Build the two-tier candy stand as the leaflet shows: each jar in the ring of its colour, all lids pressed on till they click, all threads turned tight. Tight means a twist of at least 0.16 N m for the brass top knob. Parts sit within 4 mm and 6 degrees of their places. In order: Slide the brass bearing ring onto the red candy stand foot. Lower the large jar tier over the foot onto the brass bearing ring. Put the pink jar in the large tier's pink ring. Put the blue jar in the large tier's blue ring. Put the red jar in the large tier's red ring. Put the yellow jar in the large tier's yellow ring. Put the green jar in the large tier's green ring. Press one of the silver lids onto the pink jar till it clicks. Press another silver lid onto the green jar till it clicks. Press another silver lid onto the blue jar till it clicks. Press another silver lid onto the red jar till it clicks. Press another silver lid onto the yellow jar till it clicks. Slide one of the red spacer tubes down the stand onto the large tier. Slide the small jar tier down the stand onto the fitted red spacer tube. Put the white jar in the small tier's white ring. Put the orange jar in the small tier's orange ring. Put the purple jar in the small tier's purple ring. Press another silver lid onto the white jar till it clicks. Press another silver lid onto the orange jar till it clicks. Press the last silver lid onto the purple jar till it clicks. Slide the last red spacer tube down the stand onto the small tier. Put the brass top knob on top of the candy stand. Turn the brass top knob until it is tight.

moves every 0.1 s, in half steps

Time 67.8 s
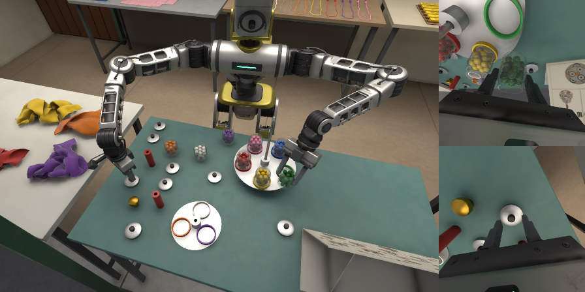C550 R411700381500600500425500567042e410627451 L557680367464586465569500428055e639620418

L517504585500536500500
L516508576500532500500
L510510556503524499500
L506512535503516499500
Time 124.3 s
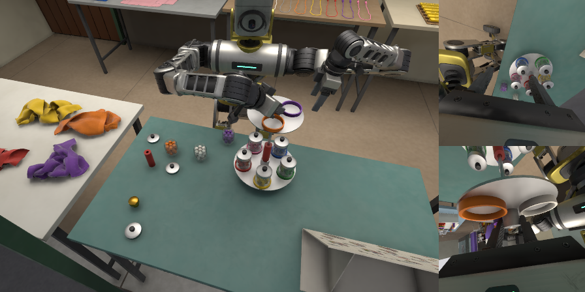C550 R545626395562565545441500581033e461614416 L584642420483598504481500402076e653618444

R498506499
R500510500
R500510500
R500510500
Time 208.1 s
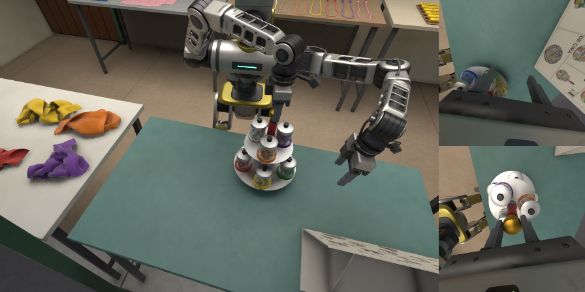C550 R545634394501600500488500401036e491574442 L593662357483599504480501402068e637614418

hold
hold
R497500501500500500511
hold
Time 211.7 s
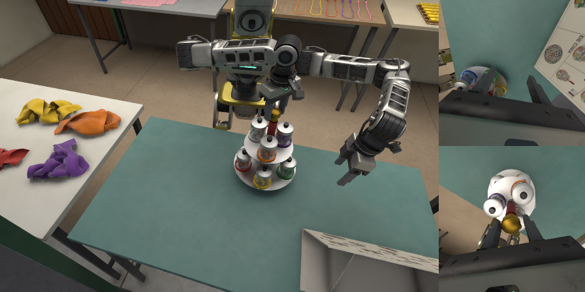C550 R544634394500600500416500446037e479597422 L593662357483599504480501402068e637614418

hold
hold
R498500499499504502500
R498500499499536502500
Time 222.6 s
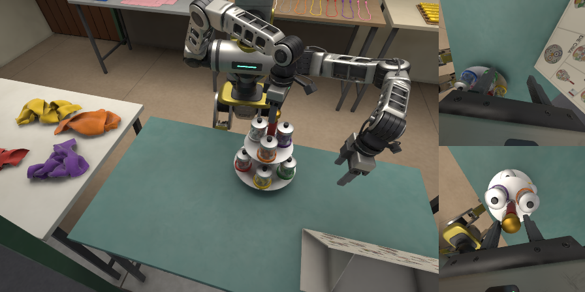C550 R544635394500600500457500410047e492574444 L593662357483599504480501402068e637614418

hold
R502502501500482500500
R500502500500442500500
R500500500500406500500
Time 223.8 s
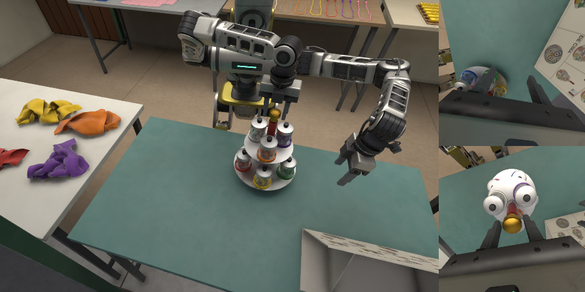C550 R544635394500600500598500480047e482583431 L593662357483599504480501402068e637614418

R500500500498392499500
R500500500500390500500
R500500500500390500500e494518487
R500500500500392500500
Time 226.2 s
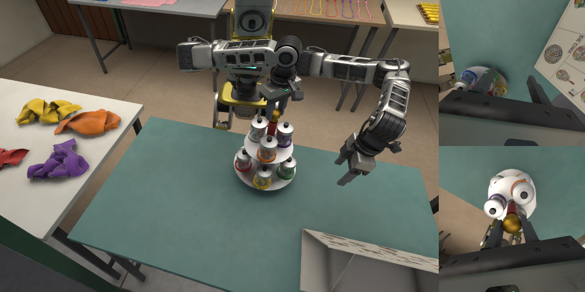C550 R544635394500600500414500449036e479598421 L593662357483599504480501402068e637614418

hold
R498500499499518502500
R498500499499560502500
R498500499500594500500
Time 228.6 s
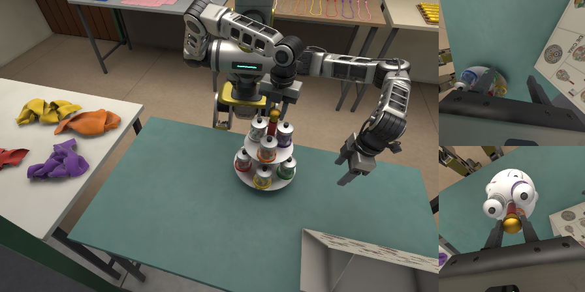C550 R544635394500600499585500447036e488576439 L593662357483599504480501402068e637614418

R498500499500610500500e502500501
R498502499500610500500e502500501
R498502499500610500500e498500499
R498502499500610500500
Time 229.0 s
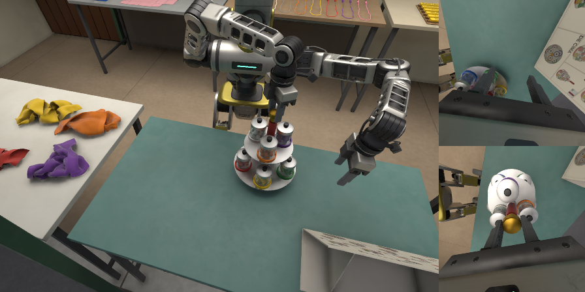C550 R544635394500600500520500402036e488576440 L593662357483599504480501402068e637614418

R498502499500610500500
R498502499500594500500 L500500500
R498500499500552500500
hold
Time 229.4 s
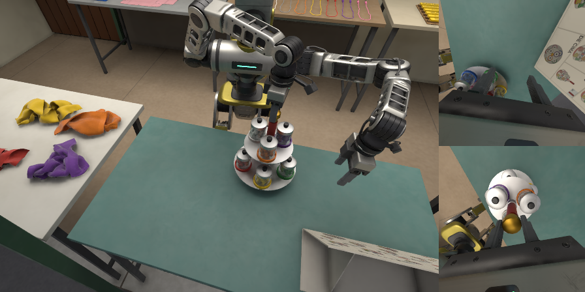C550 R544635394500600500458500409036e491574443 L593662357483599504480501402068e637614418

hold
R498500499500500500512
hold
hold
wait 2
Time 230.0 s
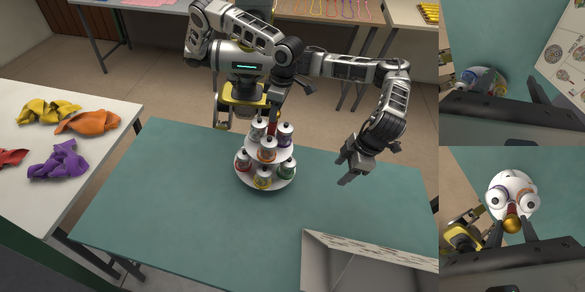C550 R544635394500600500457500410036e491574443 L593662357483599504480501402068e637614418

hold
R500500500500496500500
R502500501500462500500
R500500500500420500500
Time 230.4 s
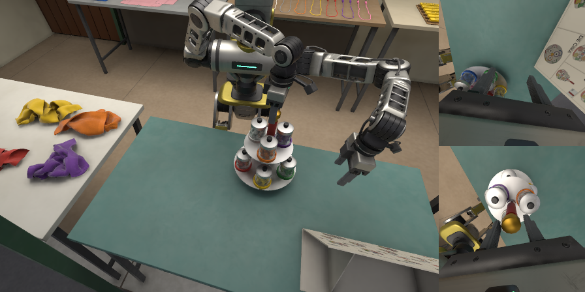C550 R544635394500600500467500406048e490574442 L593662357483599504480501402068e637614418

R498502499500396500500
R500502500500392500500
R500500500500390500500
R500500500500390500500
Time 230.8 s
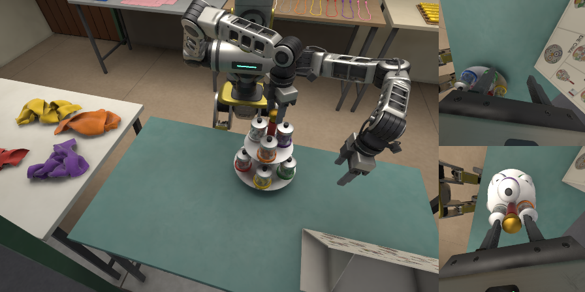C550 R544635394500600500544500410048e485578437 L593662357483599504480501402068e637614418

R500500500500390500500
R502500501500390500500
R500500500500392500500
R500500500500392500500
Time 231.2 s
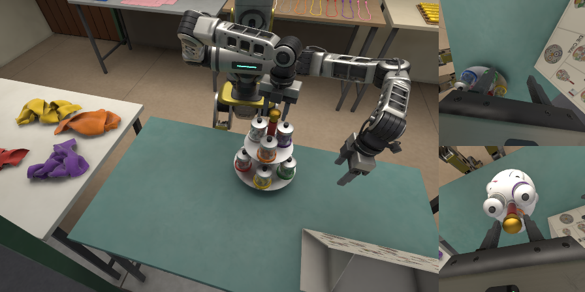C550 R544635394500600500595500470048e482583431 L593662357483599504480501402068e637614418

R500500500498390499500
R500500500498390499500e492518486
R500500500500390500500
R500500500500390500500
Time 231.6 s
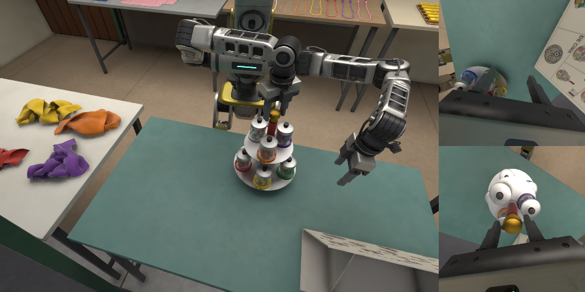C550 R544635394501600500587500549048e480587428 L593662357483599504480501402068e637614418

R500500500500390500500
R500502500500390500500
R500500500500390500500
R500500500500392500500
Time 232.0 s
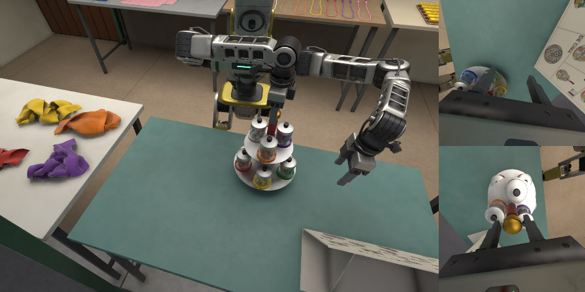C550 R544635394501600500524500597048e479592424 L593662357483599504480501402068e637614418

R500500500500392500500e499514490
R500500500500390500500
R500500500500390500500
R500502500500390500500
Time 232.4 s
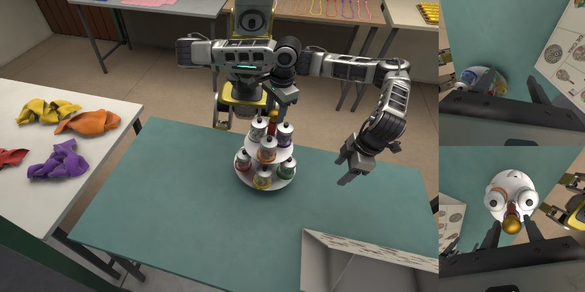C550 R544635394500600501446500584048e479596422 L593662357483599504480501402068e637614418

R500500500500390500500
R500500500500390500500e502502501
R500500500500390500500
R500500500500390500500e500502500
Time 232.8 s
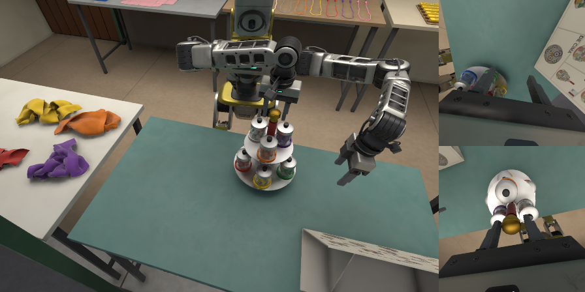C550 R544635394500600500402500519048e479598421 L593662357483599504480501402068e637614418

R500500500500390500500e501494503
R500500500500394500500
R500500500500426500500
hold
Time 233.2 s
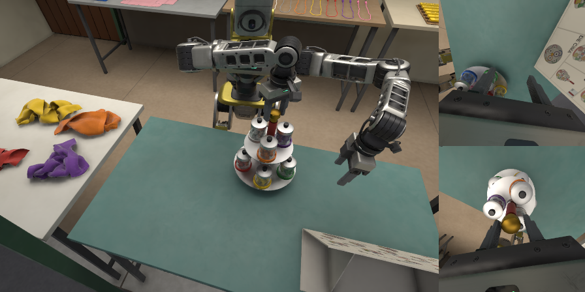C550 R544635394499600500413500450048e480598421 L593662357483599504480501402068e637614418

R500500500500494500500
R500500500500500500479
R500500500
hold
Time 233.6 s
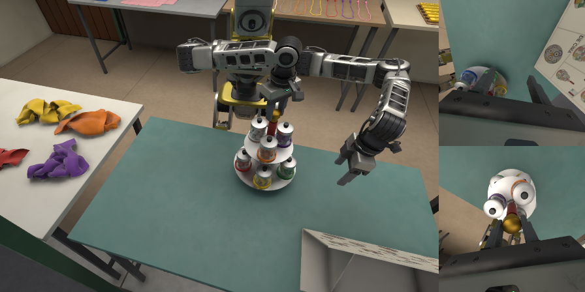C550 R544635394500600500415500448036e480598421 L593662357483599504480501402068e637614418

hold
hold
R498500499500512500500
R498500499500528500500
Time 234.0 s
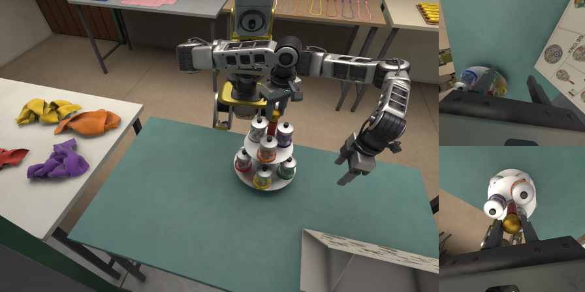C550 R544635394500600500412500453036e480598421 L593662357483599504480501402068e637614418

R498500499500536500500e498488506
R498500499500538500500
R498500499500538500500
R498500499500540500500
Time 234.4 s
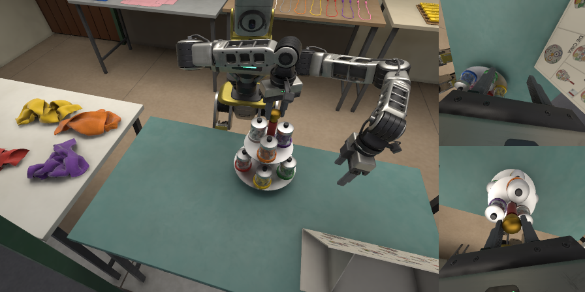C550 R544635394500600501402500479036e479596422 L593662357483599504480501402068e637614418

R498500499500562500500
R498500499500590500500
R498500499500606500500
R498500499500610500500
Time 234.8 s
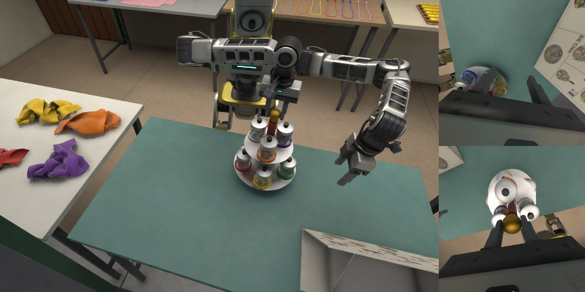C550 R544635394500600500410500543036e479594423 L593662357483599504480501402068e637614418

R498500499502610501500e500476514
R498500499502610501500
R497500498500610500500
R497500498501610503500
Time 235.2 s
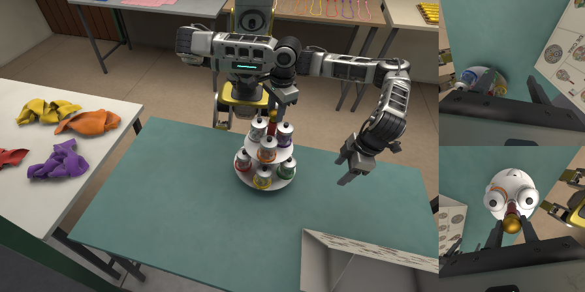C550 R544635394501600500468500595036e479590426 L593662357483599504480501402068e637614418

R498500499501610503500
R498500499502610501500e506476520
R498500499500610500500
R497500501502610501500
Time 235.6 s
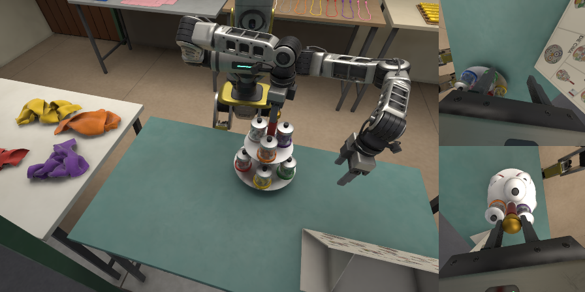C550 R544635394501600500547500588036e481585430 L593662357483599504480501402068e637614418

R497500501502610501500
R497500501502610501500
R497500501502610501500e515476524
R497500501502610501500
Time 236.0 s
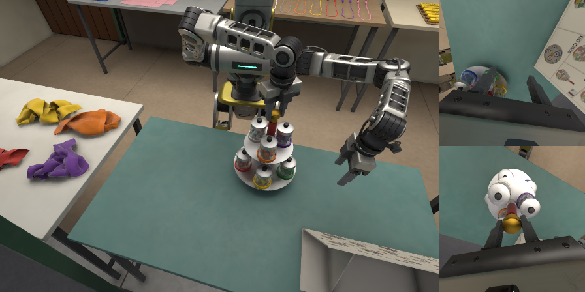C550 R544635394500600499597500526036e483580434 L593662357483599504480501402068e637614418

R497500501500610500500
R497500501500610500500
R498500499500610500500
R498500499500608500500
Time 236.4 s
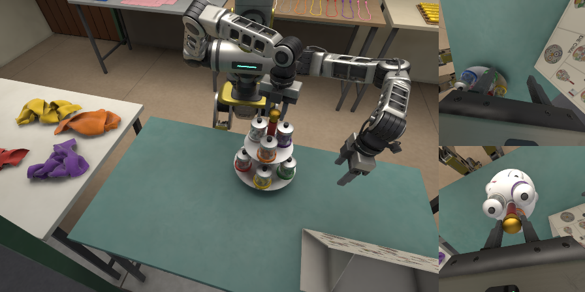C550 R544635394500600499586499449037e487576438 L593662357483599504480501402068e637614418

R497500501500588500500e510494511
R500500500500466500500e495504492
hold
hold
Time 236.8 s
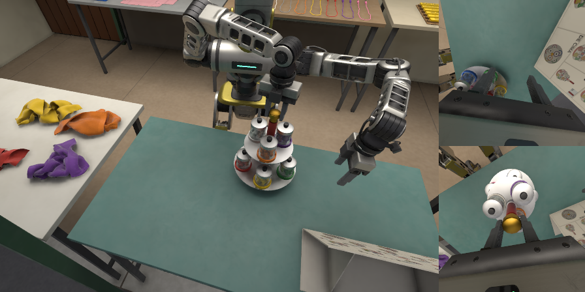C550 R544635394501600499589499454036e487576439 L593662357483599504480501402068e637613418

hold
hold
R500500500502514501500
R500500500502530501500
R500500500502538501500
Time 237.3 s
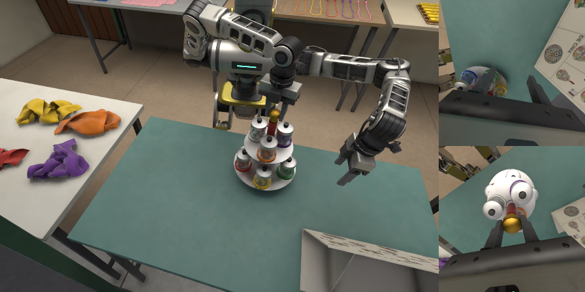C550 R544635394501600499584499445036e487576439 L593662357483599504480501402068e637614418

R500500500502538501500e504500500
R500500500502540501500e500504496
R500500500502540501500
R500500500502540501500
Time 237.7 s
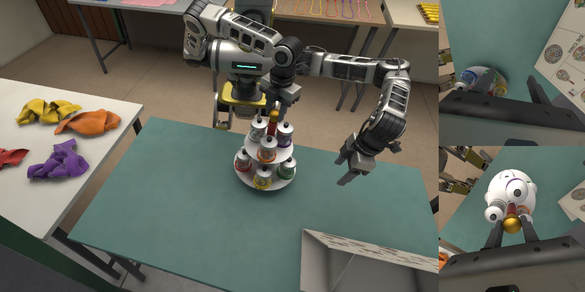C550 R544635394500600500566500425037e488576439 L593662357483599504480501402068e637614418

R500500500502542501500e503500499
R500500500500540500500e498504496
R498500499500540500500
R500500500500542500500
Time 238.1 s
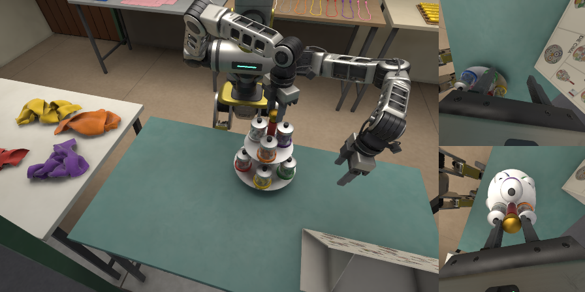C550 R544635394500600500543500410037e488576439 L593662357483599504480501402068e637614418

R502500501500540500500e502498501
R501500498500526500500
hold
hold
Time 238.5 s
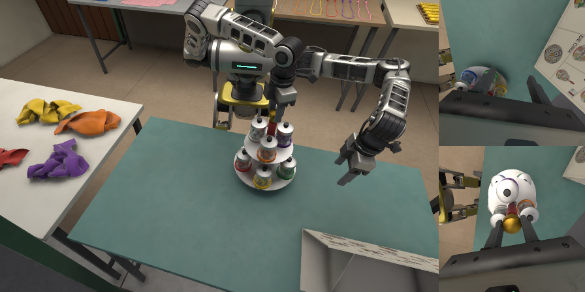C550 R544635394500600501526500404036e488576439 L593662357483599504480501402068e637614418

R500500500500518500500
R500500500500532500500
R500500500500538500500e502500501
R500502500500540500500e496502495
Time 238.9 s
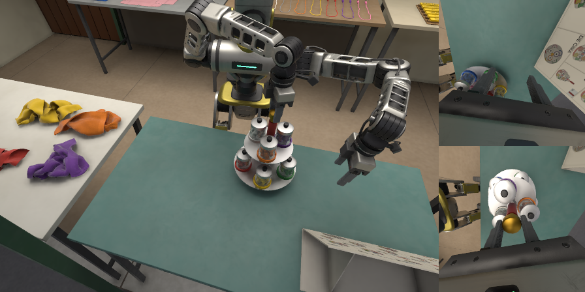C550 R544635394500600500510500400037e489576440 L593662357483599504480501402068e637614418

R501502498500542500500
R501502498500542500500
R501500498500540500500
R498500499500538500500
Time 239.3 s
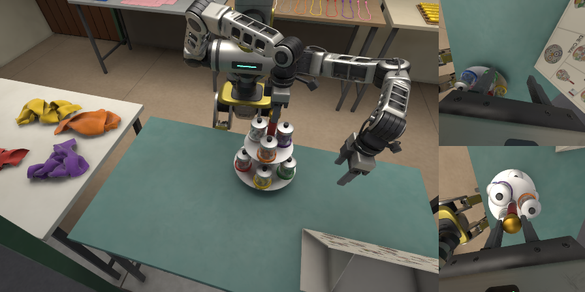C550 R544635394500600501482501402037e489575441 L593662357483599504480501402068e637613418

R500502500500526500500
R501502498
hold
hold
R500500500500500500500
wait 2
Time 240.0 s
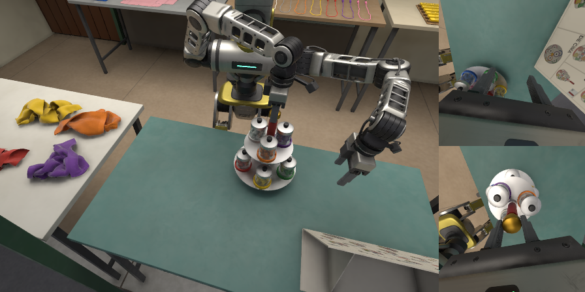C550 R544635394500600501472501404036e490575441 L593662357483599504480501402068e637614418

hold
R500500500500500500515
hold
hold
hold
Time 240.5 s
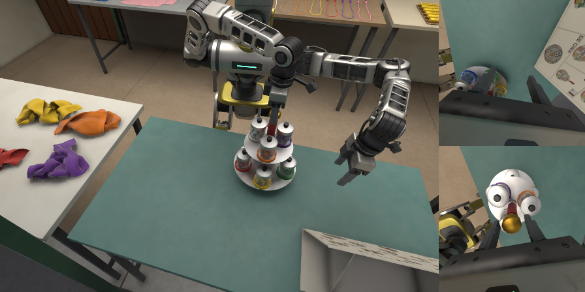C550 R544635394500600501472501404051e490575441 L593662357483599504480501402068e637614418

R500494500
R501478498500502500500
R496462500
R480458502
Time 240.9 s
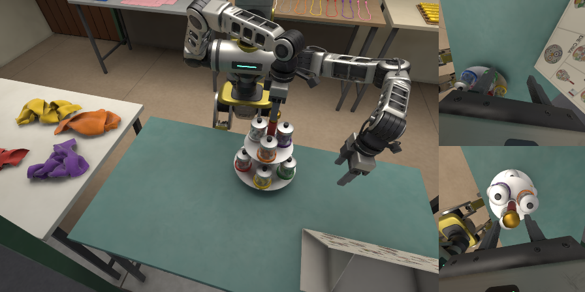C550 R543630394500600501471501404051e490574442 L593662357483599504480501402068e637613418

R453468503
R421490504
R400508505
R391520507
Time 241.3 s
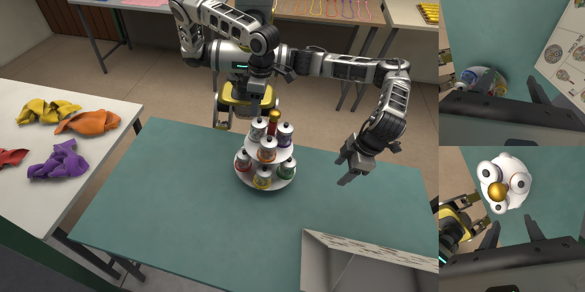C550 R526628395500600501471501404051e477570445 L593662357483599504480501402068e637614418

R393524508
R394526506
R394526506
R393526508e413512521
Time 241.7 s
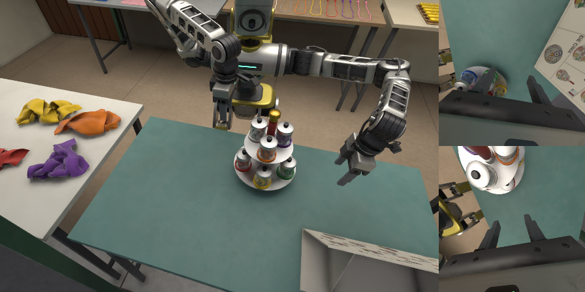C550 R503634397501600501471501404051e458569450 L593662357483599504480501402068e637614418

R393526508e405524515
R392528505e402536513
R397526506e411540517
R409524506e422542519
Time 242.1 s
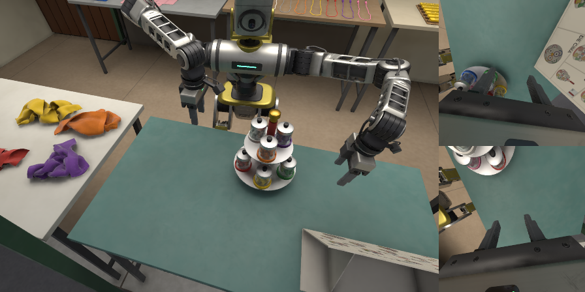C550 R480640399501600500471501404051e438576454 L593662357483599504480501402068e637614418

R423520506499500502500e439536518
R446514503e458526514
R468506501e474518507
R487502501
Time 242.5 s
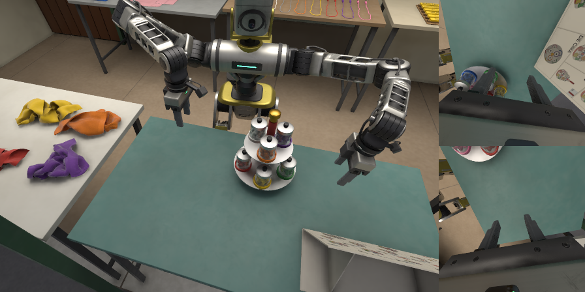C550 R470642399500600500472500404051e428582457 L593662357483599504480501402068e637614418

hold
R500500500
hold
hold
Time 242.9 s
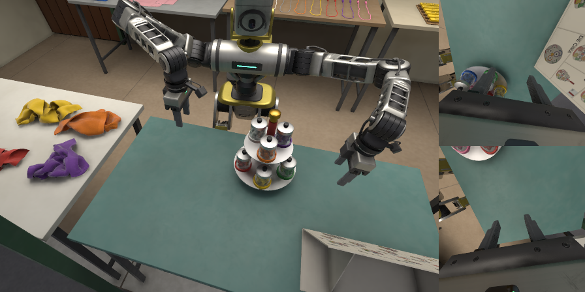C550 R470642399500600500471500404051e427582457 L593662357483599504480501402068e637614418

hold
hold
hold
hold
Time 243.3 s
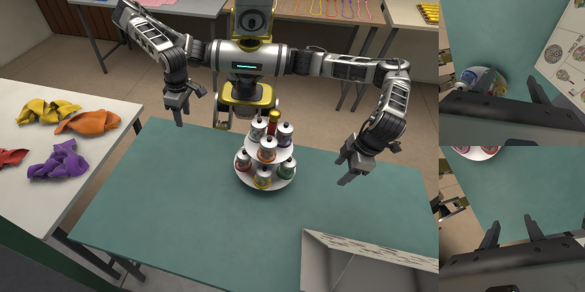C550 R470642399500600500471500404051e427582457 L593662357483599504480501402068e637614418

done
